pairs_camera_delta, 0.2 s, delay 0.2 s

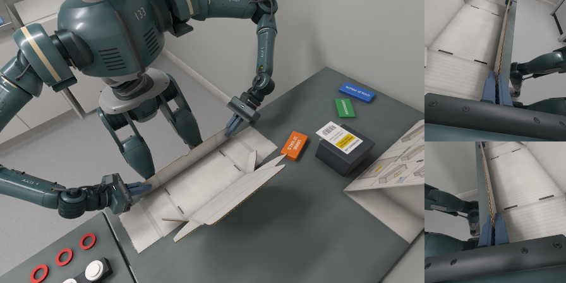R -206 140 771, 71 -8 70, 58 62 -53, 3. L 53 -31 876, -59 79 18, -63 -59 50, 3. Base. Camera 701, -11 -63 -77

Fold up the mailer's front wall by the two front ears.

R: position x=+3 y=+5 z=-2 rotation rx=+19.8 ry=-9.3 rz=+25.1 grip=-3 | L: position x=+5 y=+3 z=-5 rotation rx=+24.5 ry=-20.6 rz=-7.0 grip=-3 | base forward=+0 left=+0 turn_left=+0.0
